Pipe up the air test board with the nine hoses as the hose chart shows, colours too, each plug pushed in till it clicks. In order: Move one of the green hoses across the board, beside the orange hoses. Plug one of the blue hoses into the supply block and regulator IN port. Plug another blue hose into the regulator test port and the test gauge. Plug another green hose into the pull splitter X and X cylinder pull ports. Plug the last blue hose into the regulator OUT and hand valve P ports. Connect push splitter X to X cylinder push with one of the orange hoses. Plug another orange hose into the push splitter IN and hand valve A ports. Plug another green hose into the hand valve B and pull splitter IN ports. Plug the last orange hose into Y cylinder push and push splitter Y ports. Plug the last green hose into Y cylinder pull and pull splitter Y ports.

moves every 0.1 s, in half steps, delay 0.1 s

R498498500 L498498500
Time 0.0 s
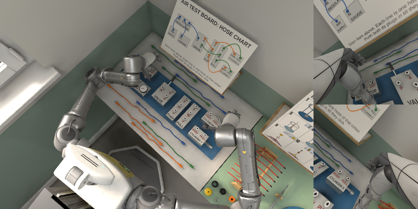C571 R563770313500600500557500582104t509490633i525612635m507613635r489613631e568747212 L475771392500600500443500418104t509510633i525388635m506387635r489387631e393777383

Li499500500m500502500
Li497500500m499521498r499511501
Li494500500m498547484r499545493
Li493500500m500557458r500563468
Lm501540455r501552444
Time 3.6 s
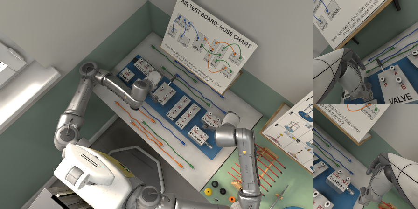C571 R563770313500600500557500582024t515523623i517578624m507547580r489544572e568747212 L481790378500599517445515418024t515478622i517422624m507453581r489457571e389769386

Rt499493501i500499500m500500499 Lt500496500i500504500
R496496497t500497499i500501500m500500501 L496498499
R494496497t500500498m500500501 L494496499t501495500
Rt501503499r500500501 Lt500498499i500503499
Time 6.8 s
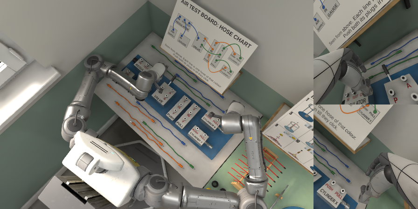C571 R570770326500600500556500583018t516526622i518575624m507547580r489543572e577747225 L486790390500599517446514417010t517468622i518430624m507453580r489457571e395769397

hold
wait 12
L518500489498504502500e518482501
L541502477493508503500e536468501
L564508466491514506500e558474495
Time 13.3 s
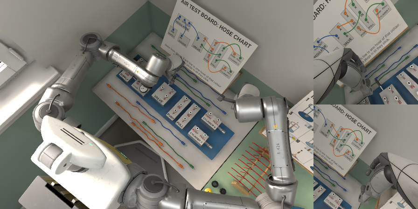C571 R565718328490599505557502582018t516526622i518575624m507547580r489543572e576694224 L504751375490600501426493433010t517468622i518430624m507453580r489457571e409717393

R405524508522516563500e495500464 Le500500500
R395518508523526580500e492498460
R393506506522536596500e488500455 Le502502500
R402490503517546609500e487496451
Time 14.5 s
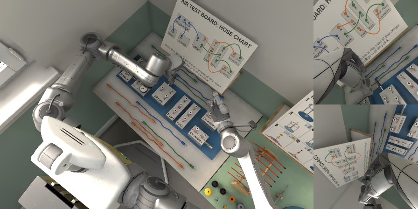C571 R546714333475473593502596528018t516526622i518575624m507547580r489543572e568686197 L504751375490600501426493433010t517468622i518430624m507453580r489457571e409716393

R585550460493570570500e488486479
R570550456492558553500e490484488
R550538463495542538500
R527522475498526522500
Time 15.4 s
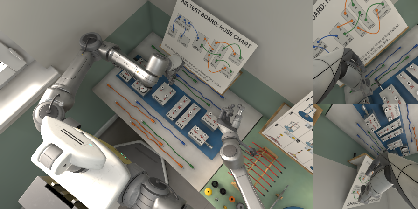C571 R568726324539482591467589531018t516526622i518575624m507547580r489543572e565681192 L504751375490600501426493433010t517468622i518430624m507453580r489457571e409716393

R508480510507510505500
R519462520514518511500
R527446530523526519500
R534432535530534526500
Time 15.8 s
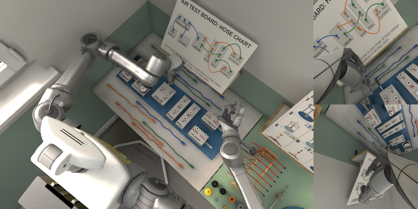C571 R570723326545480587465586538018t516526622i518575624m507547580r489543572e565683193 L504751375490600501426493433010t517468622i518430624m507453580r489457571e409716393

R539426538532540535500
R540422536534546543500
R534426533535550550500
R523438529532552553500
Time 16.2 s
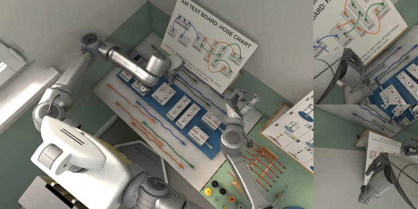C571 R580708333572478566461565565018t516526622i518575624m507547580r489543572e570690201 L504751375490600501426493433010t517468622i518430624m507453580r489457571e409716393

R507450526527552560500e532532600
R494470519523552572500
R493498503527556593500
R499528485532558606500
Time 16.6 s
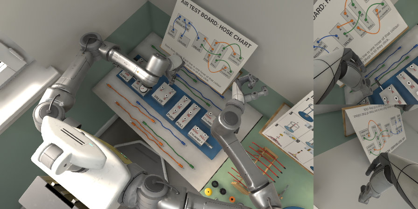C571 R585700337594505533467534588018t516526622i518575624m507547580r489543572e576696219 L504751375490600501426493433010t517468622i518430624m507453580r489457571e409716393

R497540475536560609500
R489540473535560603500
R480532476530558596500
R471524480524556586500
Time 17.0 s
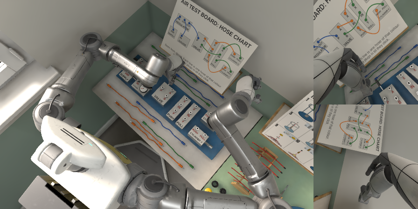C571 R583710332573568505497496600018t516526622i518575624m507547580r489543572e576700225 L504751375490600501426493433010t517468622i518430624m507453580r489457571e409716393

R469516482520552577500
R469512484514548566500e500524512
R470506484510540555500e499522514
R474502487506532544500
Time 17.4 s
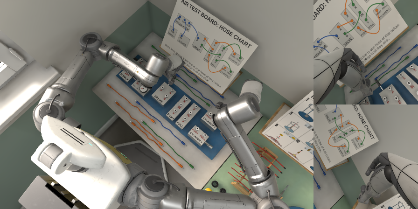C571 R576716328525597499538491592018t516526622i518575624m507547580r489543572e576705226 L504751375490600501426493433010t517468622i518430624m507453580r489457571e409716393

R482500490504524533500
R487498493502514519500
R493498497500506508500
hold
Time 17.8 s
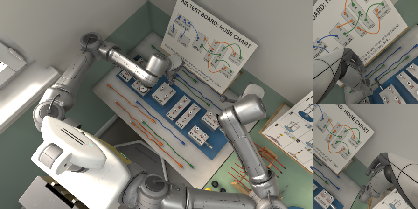C571 R571717326500600500555500583018t516526622i518575624m507547580r489543572e576707227 L504751375490600501426493433010t517468622i518430624m507453580r489457571e409717393

hold
R496498499
Rt500501500
R493504505500500498500 L487496485504500501500
R491516513501500496500 L474494464508498502500
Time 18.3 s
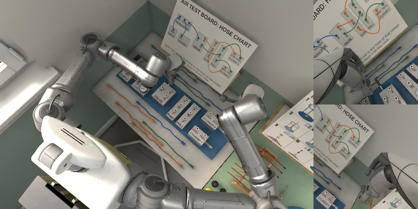C571 R571717326499600500556500583018t516526622i518575624m507547580r489543572e576707227 L504751375490600501426493433010t517468622i518430624m507453580r489457571e409717393

R489536514503500493500 L457504451518494501500e509496498
R489554512506500491500 L441520448526490503500e509472504
R488572510508500489500 L428538453532488502500e513448507
R484586507509500487500 L420554462536488505500e522444504
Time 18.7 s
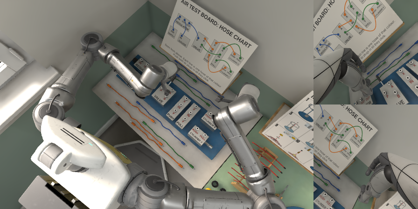C571 R570724328503600502556496583018t516527622i518575624m507547580r489543572e576711228 L496752367489599512429501430010t517468622i518430624m507453580r489457571e411715394

R475596503509500487500 L418568480536486505500e529456497
R464602499507500487500 L421578497533486506500e528490491
R451604501503502486500 L429584517529488506500e512522492
R440600505499506485500 L440586535525490507500e494534497
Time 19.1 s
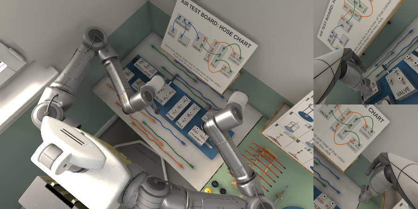C571 R566743329512599507555487582017t516527622i518575624m507547580r489543572e572725224 L480765363485593535436518426011t517468622i518430624m507453580r489457571e415707393

R435594512496506487500 L452582558517492507500e477526502
R433590520494506487500 L464578572509494508500e464512509
R437586529490506488500 L473570584505496507500
R441580540488508489500 L480562592501500506500
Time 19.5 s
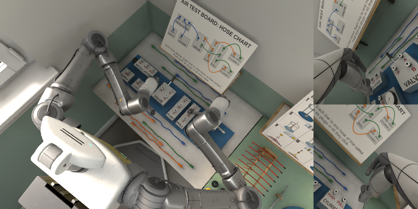C571 R554763331521598505557483580017t516527622i518575624m507547580r489543572e566741231 L470782374479586546439525425011t517468622i518430624m507453580r489457571e411712394

R450576549487508491500 L487554599497502504500
R454572558489506494500 L490548602495502503500e457484512
R459570565489506494500 L492544606493502503500e461480511
R466566569487506493500 L494540607491504504500e464482509
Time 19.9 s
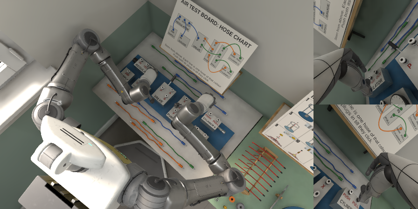C571 R545778339527596497560486579017t516527622i518575624m507547580r489543572e557754248 L468793391475586545438522425011t517468622i518430624m507453580r489457571e402712396

R471566574487506493500 L495536609491504504500e470488506
R475566579489506496500 L497532609491504502500e473492505
R471562584489506496500 L494530615490504500500e483496503
R471560588489506494500 L487530618489504502500e487500502
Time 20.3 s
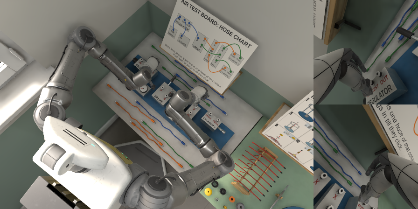C571 R540795355531594485564491576017t516527622i518575624m507547580r489543572e548759266 L469803415472587541435514425011t517468622i518430624m507453580r489457571e397709398

R492482488502498498500 L487490481502500498500e504504499 B500500500
R499456451508496502500 Le504502499
B500500500
L491482439505496493500 B500500500
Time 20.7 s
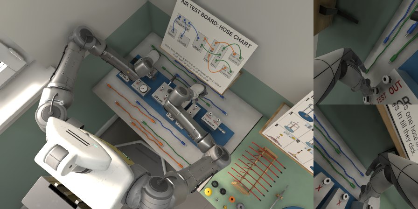C571 R539797357531594483565492576017t516527622i518575624m507547580r489543572e546759270 L469807426470588538433509426011t517468622i518430624m507453580r489457571e395708398

hold
L491502504500500498500e513498498
Le525484499
Le533478498
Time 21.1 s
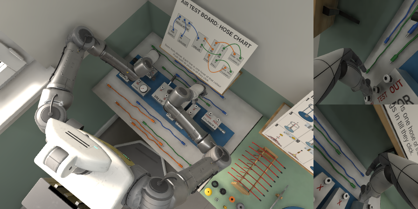C571 R538797358531594484564492576017t516527622i518575624m507547580r489543572e546759271 L469807426471588538433510426011t517468622i518430624m507453580r489457571e395709398

L487498514e535464499
hold
R494492499 L492500500500500500500
hold
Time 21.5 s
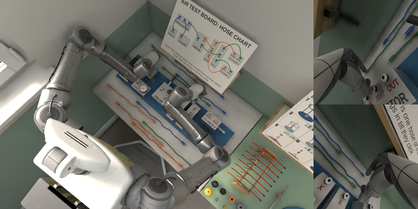C571 R538797358531594484564492576017t516527622i518575624m507547580r489543572e546760270 L469807424472588538433510427011t517468622i518430624m507453580r489457571e395708398

Lt500501500i500499500
R499502504 L504508513t499503500i499497500
R501502506 L522512521500498500500
R498504510500498498500 L543518533502498502500
